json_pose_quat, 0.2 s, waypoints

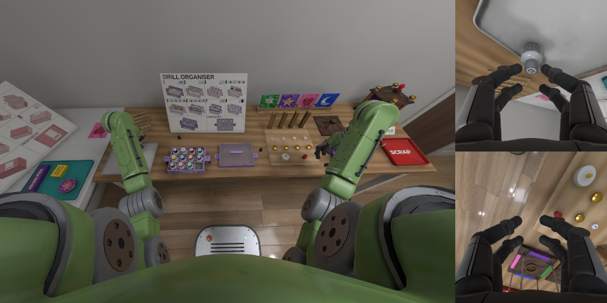R 408 -423 119, 0 0 -100, 88 48 0, 26, tips 18 -21 146, 18 21 147, -18 21 147, -18 -21 147. L 563 467 63, 35 35 -87, -71 70 0, 28, tips 19 22 147, 18 -22 147, -18 -22 147, -18 22 147. Base. Camera 101 -1 685, 52 -1 -85, -2 -100 0
{"right": {"position": [0.408, -0.423, 0.119], "rotation": [0.001, -0.508, -0.861, 0.000], "gripper": 0.026, "thumb": [0.018, -0.021, 0.146], "index": [0.018, 0.021, 0.147], "middle": [-0.018, 0.021, 0.147], "ring": [-0.018, -0.021, 0.147]}, "left": {"position": [0.563, 0.467, 0.063], "rotation": [0.238, -0.373, 0.891, 0.099], "gripper": 0.028, "thumb": [0.019, 0.022, 0.147], "index": [0.018, -0.022, 0.147], "middle": [-0.018, -0.022, 0.147], "ring": [-0.018, 0.022, 0.147]}, "base": [0.000, 0.000, 0.000]}

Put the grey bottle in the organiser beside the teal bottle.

{"right": {"thumb": [0.018, -0.021, 0.147], "index": [0.018, 0.022, 0.147], "middle": [-0.018, 0.022, 0.147]}, "left": {"gripper": 0.026, "thumb": [0.019, 0.019, 0.147], "index": [0.018, -0.019, 0.147], "middle": [-0.018, -0.020, 0.147], "ring": [-0.018, 0.019, 0.147]}}
